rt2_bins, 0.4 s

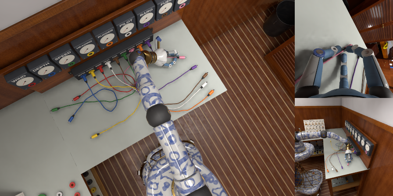R 648 -289 873, -16 -80 -57, -90 -12 42, 15, tips 0 -16 146, 13 7 145, -13 8 145. Base. Camera 342 50 2018, 16 -9 -98, -50 -87 0

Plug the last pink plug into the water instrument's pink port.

0 128 127 124 128 128 127 222 128 128 128 129 129 129 127 128 129 128 128 128
